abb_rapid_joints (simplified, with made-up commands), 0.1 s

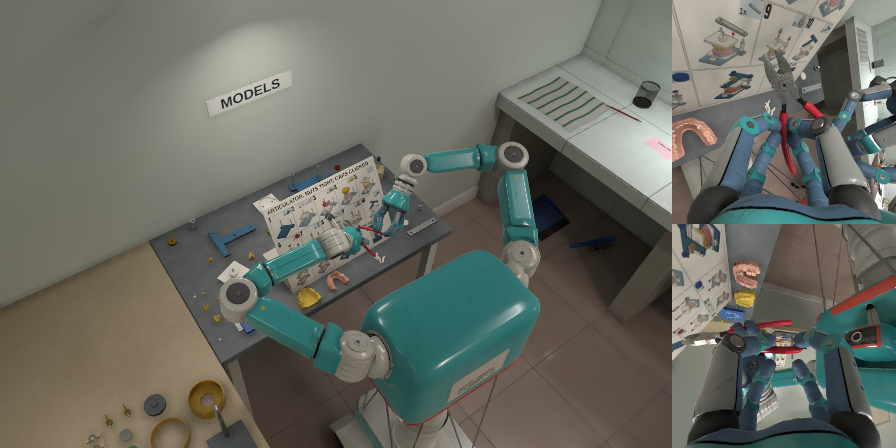R joints 100 59 -78 107 147 -58 -105, 371 -40 215, -32 67 -67, -84 12 52, 32, tips 0 -23 123, 24 0 123, 0 23 123, -23 0 123. L joints 90 59 -68 129 -104 48 51, 405 22 176, 32 -67 -67, 52 -47 71, 7, tips 0 10 122, 11 0 122, 0 -10 122, -10 0 122. Torso joints 370. Base. Camera -425 641 1474, 54 -35 -77, -53 -85 2
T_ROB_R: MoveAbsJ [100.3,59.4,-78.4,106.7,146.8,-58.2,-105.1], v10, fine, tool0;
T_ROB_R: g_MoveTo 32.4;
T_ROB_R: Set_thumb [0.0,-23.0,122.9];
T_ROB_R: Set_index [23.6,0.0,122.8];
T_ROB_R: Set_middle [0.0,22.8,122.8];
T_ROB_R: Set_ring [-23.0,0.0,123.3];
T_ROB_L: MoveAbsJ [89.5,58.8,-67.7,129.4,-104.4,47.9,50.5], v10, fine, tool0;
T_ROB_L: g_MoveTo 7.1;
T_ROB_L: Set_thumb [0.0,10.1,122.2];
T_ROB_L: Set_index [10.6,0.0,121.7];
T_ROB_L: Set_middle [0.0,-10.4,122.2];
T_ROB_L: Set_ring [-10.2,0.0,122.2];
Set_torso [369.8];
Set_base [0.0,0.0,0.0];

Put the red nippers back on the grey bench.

T_ROB_R: MoveAbsJ [98.3,60.8,-73.9,105.0,145.4,-63.2,-103.9], v200, fine, tool0;
T_ROB_R: g_MoveTo 32.7;
T_ROB_R: Set_index [23.7,0.0,122.7];
T_ROB_R: Set_middle [0.0,22.9,122.7];
T_ROB_R: Set_ring [-22.9,0.0,122.9];
T_ROB_L: MoveAbsJ [89.4,58.8,-67.7,129.5,-104.5,47.8,50.6], v10, fine, tool0;
T_ROB_L: g_MoveTo 0.0;
T_ROB_L: Set_thumb [0.0,-9.7,108.8];
T_ROB_L: Set_index [-15.7,0.0,102.3];
T_ROB_L: Set_middle [0.0,17.4,100.5];
T_ROB_L: Set_ring [17.5,0.0,101.4];
Set_torso [370.8];
Set_base [0.3,0.0,0.0];
